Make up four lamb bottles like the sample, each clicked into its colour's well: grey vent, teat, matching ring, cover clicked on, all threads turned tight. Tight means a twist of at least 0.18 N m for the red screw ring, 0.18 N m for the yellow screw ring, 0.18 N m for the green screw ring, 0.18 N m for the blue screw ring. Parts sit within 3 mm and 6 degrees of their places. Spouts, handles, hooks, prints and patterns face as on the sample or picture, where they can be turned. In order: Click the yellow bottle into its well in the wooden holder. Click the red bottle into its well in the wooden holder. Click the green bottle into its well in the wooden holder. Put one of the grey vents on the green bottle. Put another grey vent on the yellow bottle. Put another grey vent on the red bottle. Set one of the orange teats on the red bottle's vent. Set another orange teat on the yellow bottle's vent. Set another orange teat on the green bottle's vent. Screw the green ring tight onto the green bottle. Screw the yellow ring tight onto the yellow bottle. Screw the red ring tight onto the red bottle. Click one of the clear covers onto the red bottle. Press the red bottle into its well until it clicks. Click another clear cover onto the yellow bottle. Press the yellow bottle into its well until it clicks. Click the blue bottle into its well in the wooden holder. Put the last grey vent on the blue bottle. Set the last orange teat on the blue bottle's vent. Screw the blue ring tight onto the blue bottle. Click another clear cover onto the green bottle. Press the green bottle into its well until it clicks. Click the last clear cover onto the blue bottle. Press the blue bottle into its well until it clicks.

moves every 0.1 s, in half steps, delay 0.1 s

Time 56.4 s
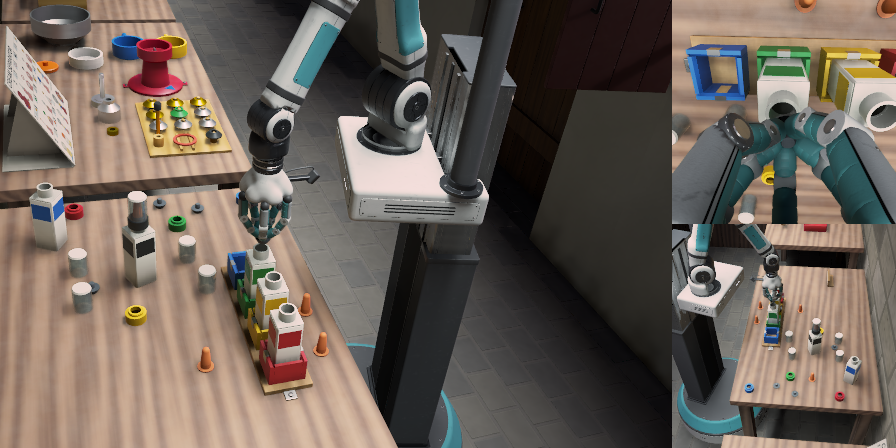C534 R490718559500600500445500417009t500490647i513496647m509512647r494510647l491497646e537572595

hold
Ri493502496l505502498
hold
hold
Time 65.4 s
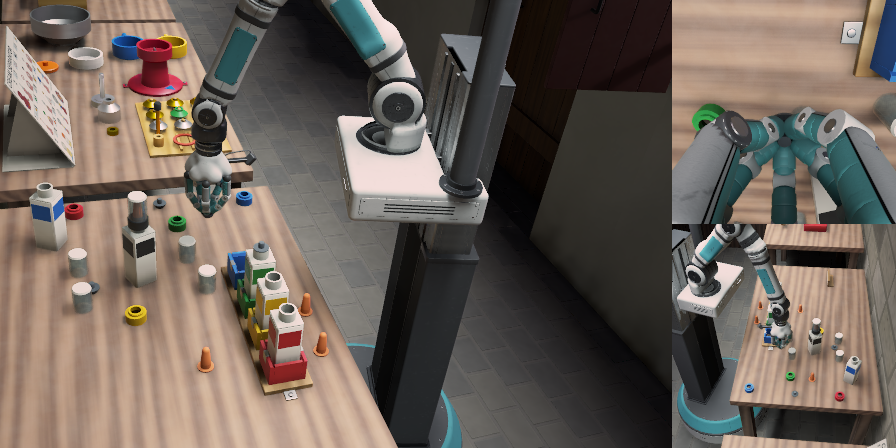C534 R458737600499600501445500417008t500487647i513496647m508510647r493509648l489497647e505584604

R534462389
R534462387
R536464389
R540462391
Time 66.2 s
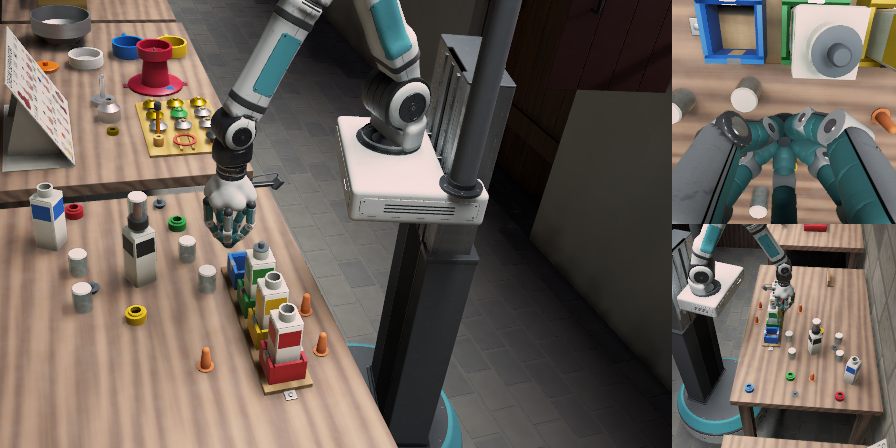C534 R477722556499600501445500417008t500487647i513496647m508510647r493509648l489497647e527576589

R585466424
R577468432
R562480445l508502496
R545494461
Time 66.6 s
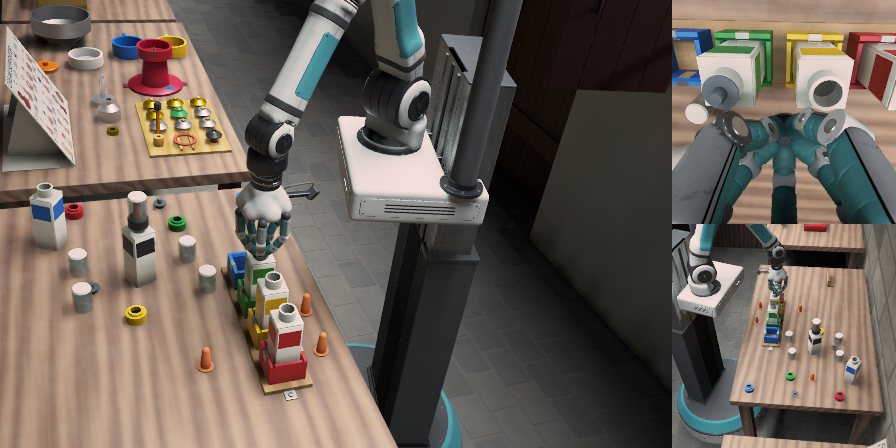C534 R494716540499600501445500416008t500487647i513496647m508510647r493509648l489497647e537573588

R524508478
R508518493
R500514500
hold
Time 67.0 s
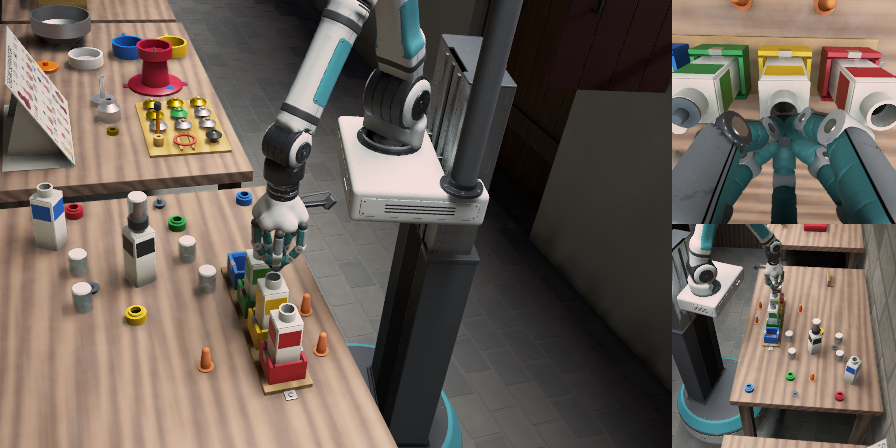C534 R499718536499600500445500417008t500487647i513496647m508510647r493509648l489496647e536574585

hold
hold
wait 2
R500498504
hold
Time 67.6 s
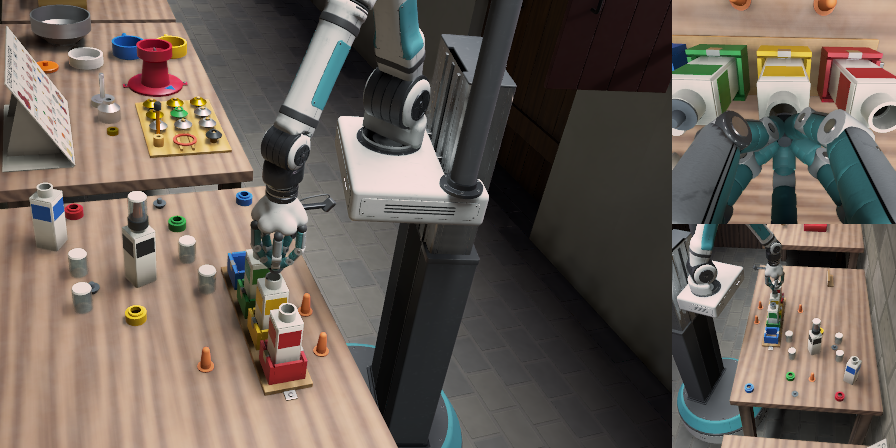C534 R499718536500600500445500416008t500487647i513496647m508510647r493509648l489496647e536574585

hold
hold
R500508502
R498516502
R498520502
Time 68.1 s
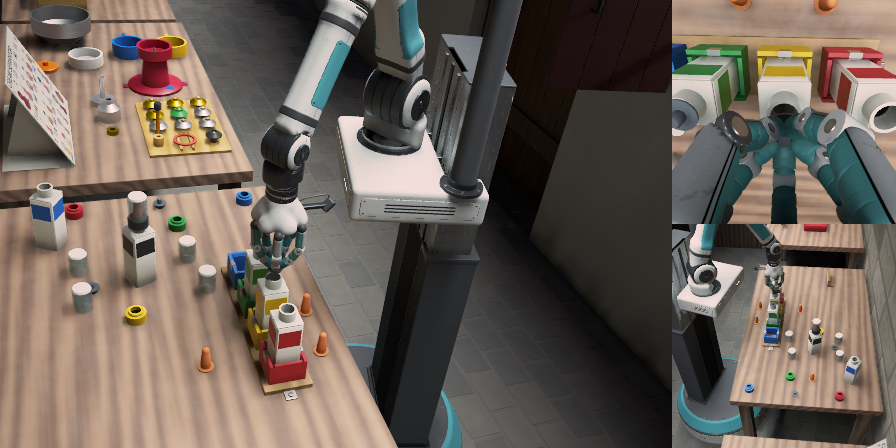C534 R499720536500600500445500416008t500487647i513496647m508510647r493509648l489496647e535575584

R500522502
R500520502
R500514502
R500506502
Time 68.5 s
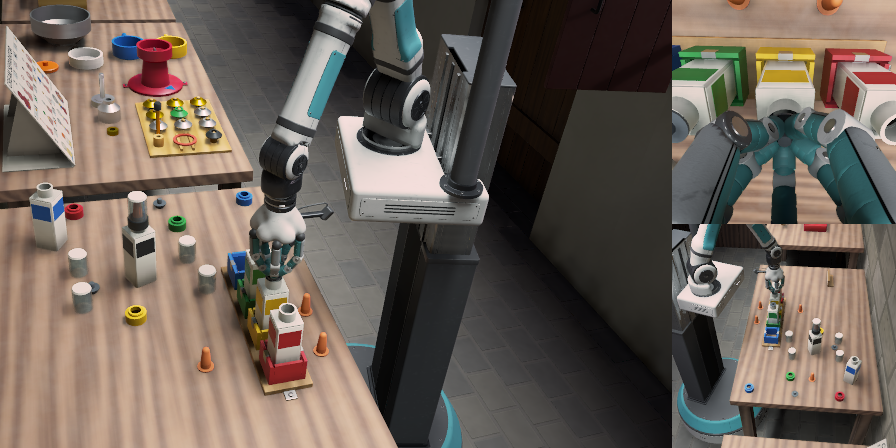C534 R498724536500600500445500416008t500487647i513496647m508510647r493509648l489496647e532577580

hold
hold
R502500502500502500500t500505498i495501498m496496498r504495497l506502497
R502500502500504500500t500502499i498500499m499499499r501498499l502501499
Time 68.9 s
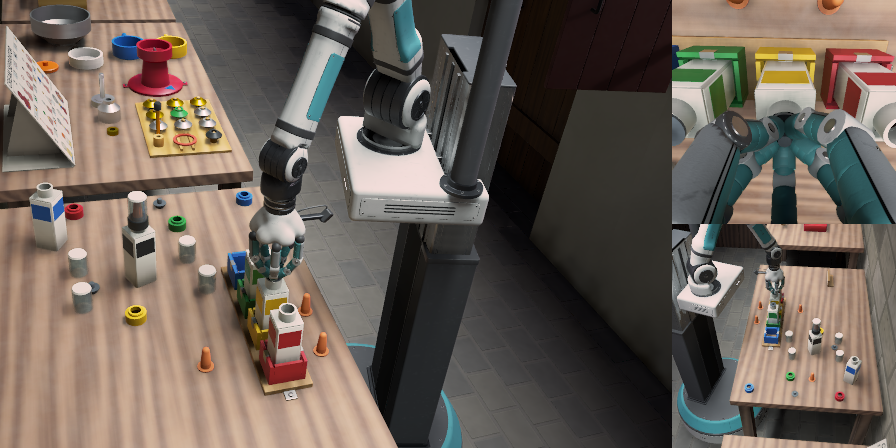C534 R498725536500600500444500417008t500487647i513496647m508510647r494509648l489496647e532577580

Rt500499500i501500500m500501500r500501500l499500500
hold
Rt500499500i501500500m500501500r499501500
R502502502t500499500i501500500m501501500l499500500
Rt500497500i503499500m502503500r498503500l497499500
R502498502t500493499i506498499m504506499r494508499l492497499
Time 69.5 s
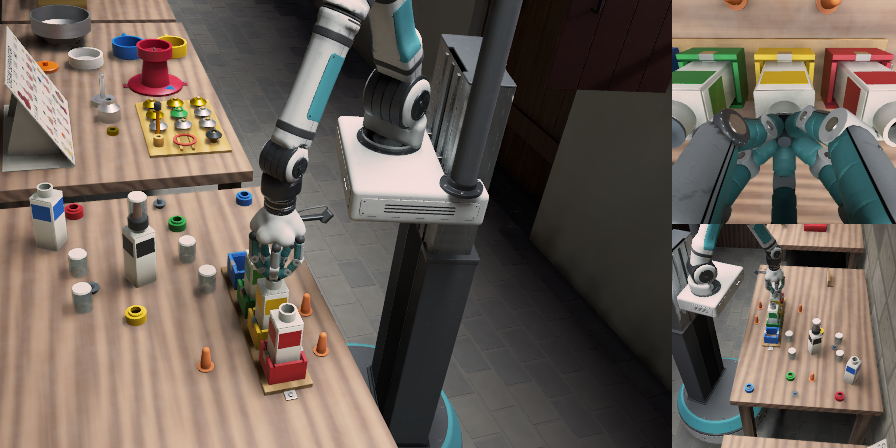C534 R498725536500600500444500417012t500485647i515495647m509512647r493510647l487496647e532577580

R502488502500498500500t500489499i509497500m507509499r491511499l488496499
R500472504500496500500t500488499i511497500m507510499r491511499l488496499
R495450512t500491500i511497500m506508500r494509500l490497500
R488436523i507498500r497505500
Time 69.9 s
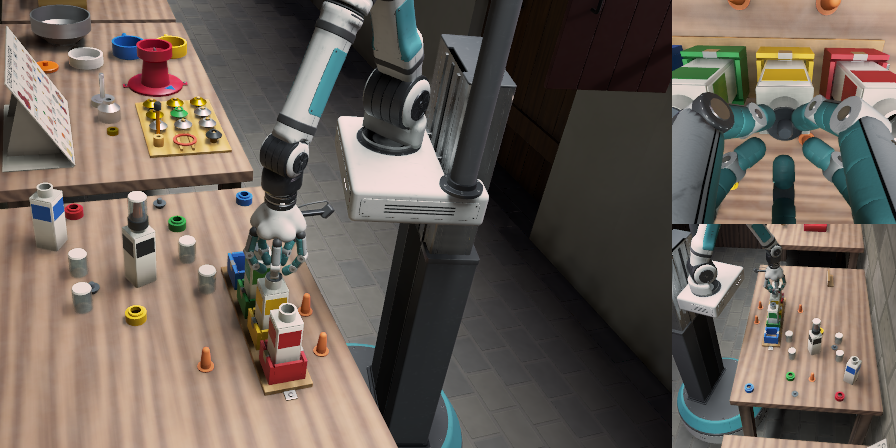C534 R498719536500600500445500416037t500473646i525492646m516521646r484522646l475492646e536575585

R473452546i503499500
R457482567i500500501
R440510585i499500500
R431526595500500500500
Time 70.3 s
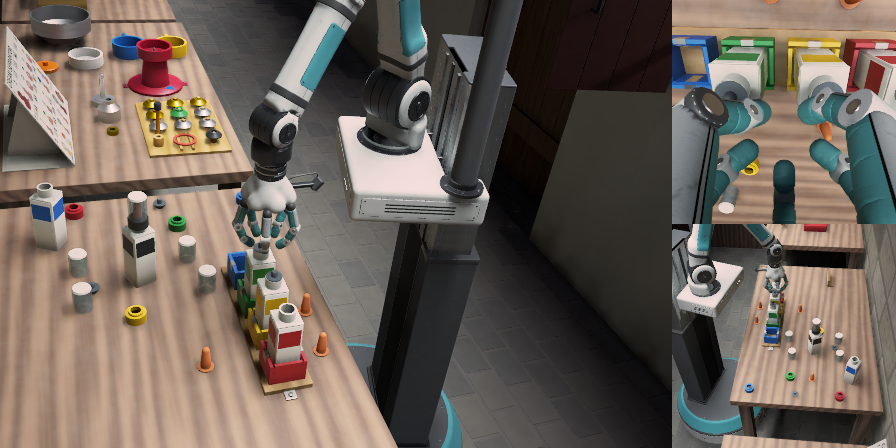C534 R489714550500600500445500416042t500471647i528491647m517523646r483524646l472491646e537572593

R431532603
R431534605
R431534603
R429534603
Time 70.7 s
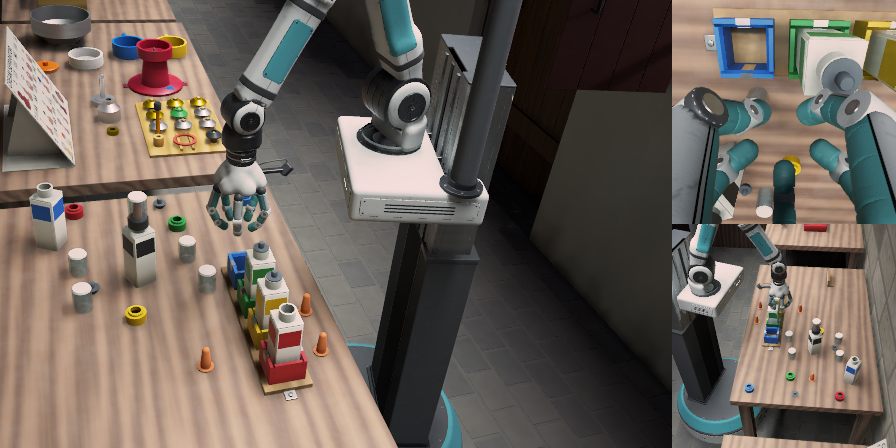C534 R473721572501600499445500416042t500471647i528491646m517523646r483524646l472491646e526575596

R429532603
R431532603
R431534603
R429534605
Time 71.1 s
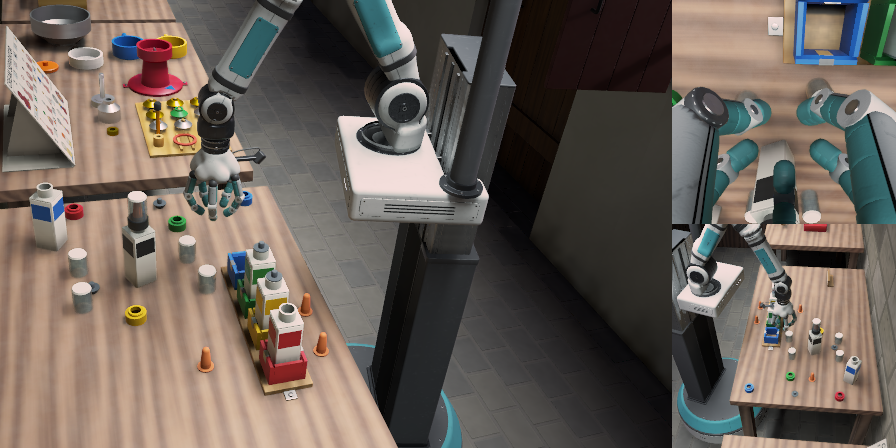C534 R458729594501600499445500417042t500471647i528491646m517523646r483524646l472491646e512580603

R429532605
R429532603
R429534603
R429534603
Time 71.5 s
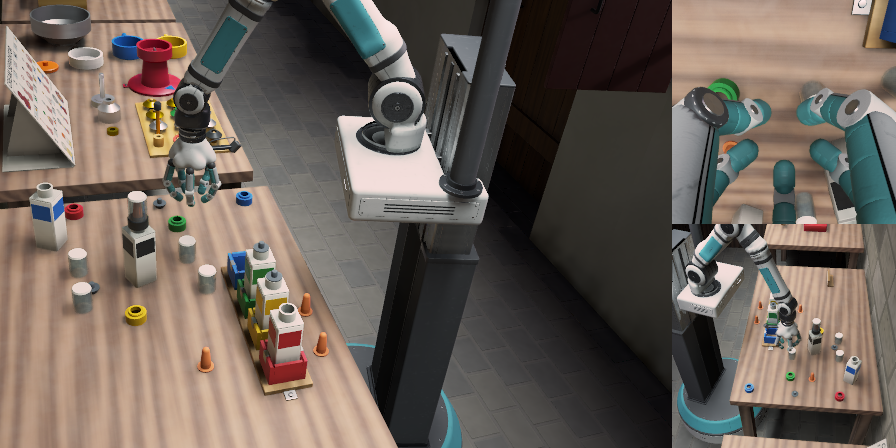C534 R440737619500600499445500416042t500471647i528491646m517523646r483524646l472491646e499589613

R431534603
R431534601
R431534601
R433536595
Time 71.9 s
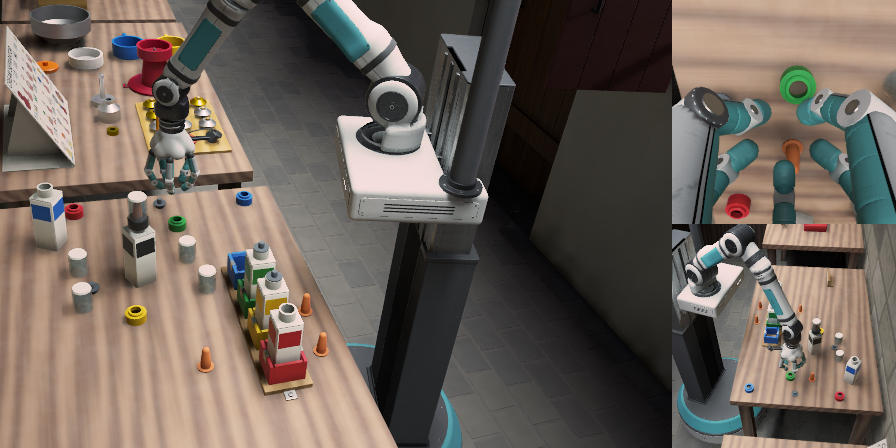C534 R425744642500600500445500416042t500471647i528491646m517523646r483524646l472491646e488601625

R449548574
R468558550
R484550525
R495534508
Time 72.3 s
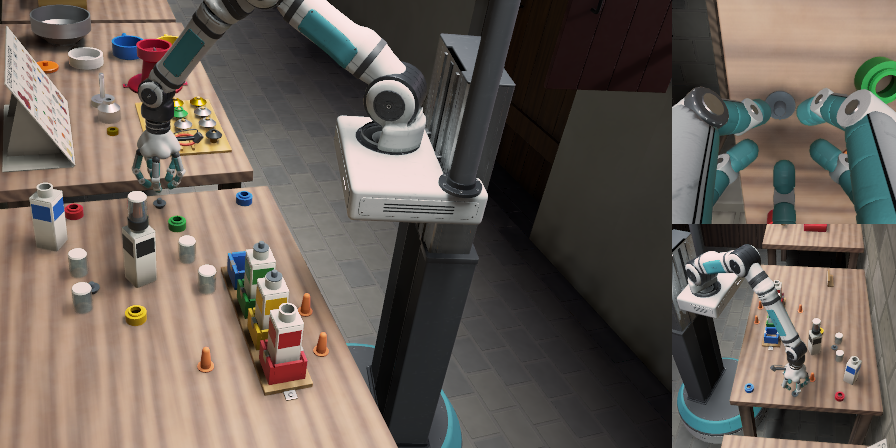C534 R418756651500600500445500416042t500471647i528491646m517523646r483524646l472491647e481614632

R500516500
hold
hold
R502498500
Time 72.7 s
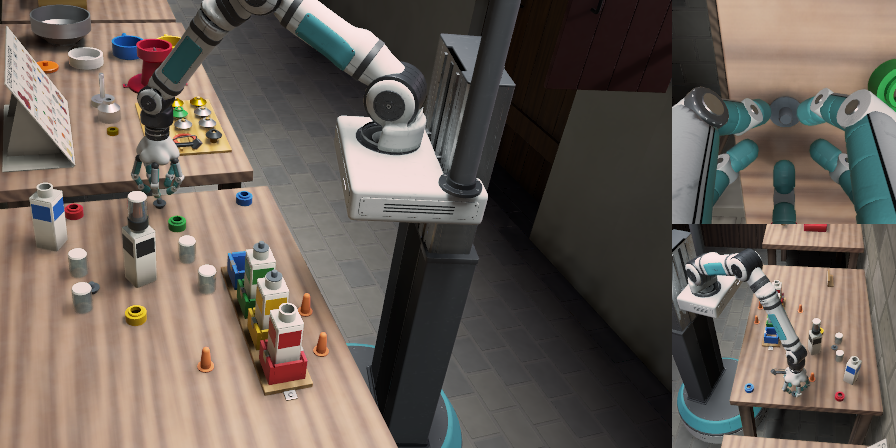C534 R418757651500600500445500416042t500471647i528491646m517523646r483524646l472491646e480615632

hold
hold
hold
R502498498
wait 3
R504506500t500504500i497501500m498498500r501498500l503501500
R504514500t500505500i496501500m497496500r502497500l505501500
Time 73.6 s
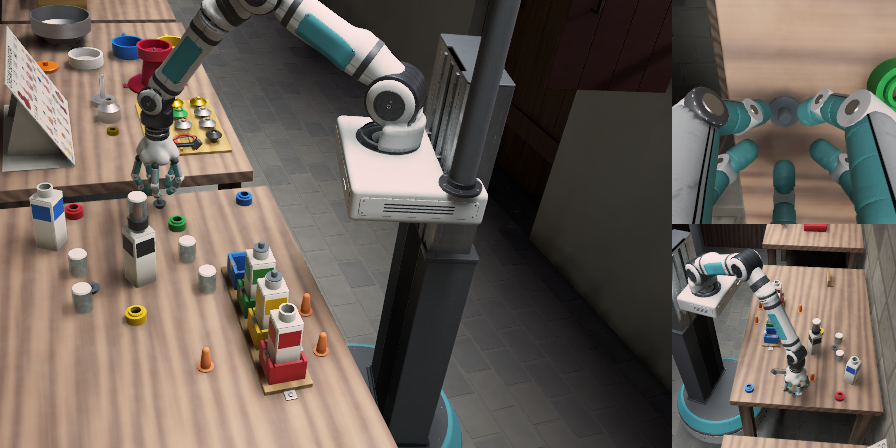C534 R418758651500600500445500416041t500471647i527491646m517523646r483524646l472491647e480616632

R502524500t500505500i496501500r502497500
R500530500t500505500i495501500m497496500r502497500l505501500
R502528500t500505500i495502500m497496500r502496500l505502500
R504518500t500505500m497496500r502497500l505502500
